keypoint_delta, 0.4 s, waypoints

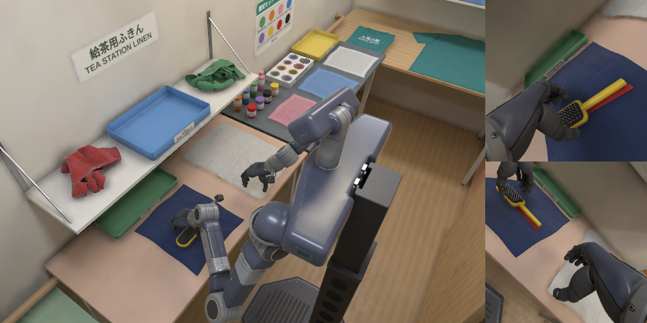R 56 1185 998, 0 100 0, -93 0 36, 66, tips 15 8 125, 21 88 126, 4 90 126, -12 89 122, -28 93 108. L -201 1232 826, 0 100 0, 80 0 -60, 68, tips 15 -5 125, 21 -88 125, 4 -88 125, -13 -89 122, -28 -91 108. Base. Camera 1279, 0 72 69, 100 0 0

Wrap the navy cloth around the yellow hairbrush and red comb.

R491503487479501509521500493t500510500i500488500m500487500r500486500l500485502 L501490498503499497497499504t500501500i500500500m500500500r500500500l500500500 B500500500
